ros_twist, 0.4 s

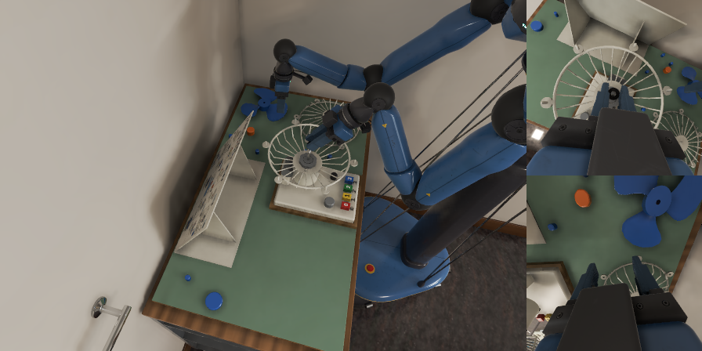R 619 -139 953, 0 0 -100, 13 -99 0, 63. L 471 140 1085, 63 17 -75, 26 -97 0, 21. Base. Camera 453 770 1806, 14 -55 -82, -97 -26 0

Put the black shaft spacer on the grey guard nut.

right_twist: {linear: {x: 0.002, y: -0.001, z: 0.000}, angular: {x: 0.00, y: 0.00, z: 0.00}}
right_gripper: {position: 0.062}
left_twist: {linear: {x: -0.004, y: -0.004, z: -0.002}, angular: {x: 0.01, y: 0.00, z: -0.01}}
left_gripper: {position: 0.000}
cmd_vel: {linear: {x: 0.000, y: 0.000}, angular: {z: 0.000}}
